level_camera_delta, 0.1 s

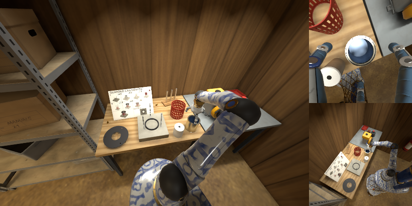R 338 651 575, 16 97 20, 74 2 -67, 138, tips 0 -77 146, 66 39 146, -66 39 146. Base. Camera 842, 0 67 75, 100 0 0

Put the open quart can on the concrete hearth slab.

R508511504505524508501t500500500i500500500m500500500
